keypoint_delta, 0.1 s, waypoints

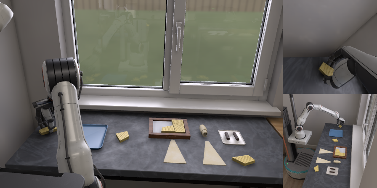R -482 667 1115, 0 100 0, -73 0 68, 43, tips 22 34 176, 34 98 178, 9 98 178, -14 57 90, -30 56 81. Base. Camera 696, 0 39 92, 100 -1 0

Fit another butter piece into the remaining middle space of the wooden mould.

R501487501489499510511500489t500505499i500498500m500497499r500500497l501501498 B500500500
